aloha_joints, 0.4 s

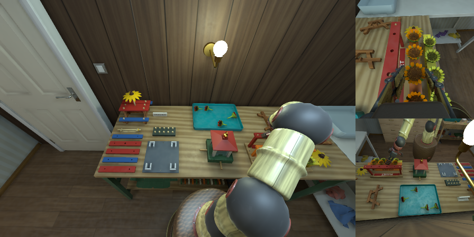R joints 62 3 56 76 -54 33 93, 232 -631 177, -22 -53 -82, -93 36 1, 56. Torso joints 236. Base. Camera 48 157 927, 63 -24 -74, -35 -94 0
[1.077, 0.049, 0.985, 1.321, -0.949, 0.574, 1.627, 0.42, 0.236, 0.000, 0.000, 0.000]

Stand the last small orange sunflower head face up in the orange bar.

[1.078, 0.057, 1.003, 1.312, -0.968, 0.564, 1.650, 0.40, 0.236, 0.000, 0.000, 0.000]
